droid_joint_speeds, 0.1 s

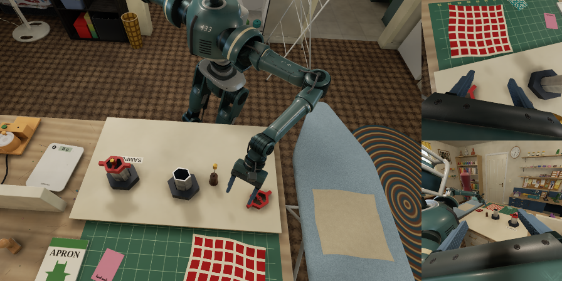R joints -4 77 55 119 -26 69 -43, 288 -261 515, 27 96 -12, 94 -24 24, 110. L joints 54 101 -65 97 -99 46 23, 429 608 160, 54 19 -82, 32 -95 -1, 74. Torso joints 464. Base. Camera 716 764 980, -37 -40 -84, -76 65 2

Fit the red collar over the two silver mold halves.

[0.00, 0.00, 0.00, -0.01, 0.00, 0.01, -0.01, 0.00, -0.15, 0.28, -0.15, 0.29, -0.54, -0.04, 1.11, 0.30, -0.001, 0.000, 0.000, 0.00]
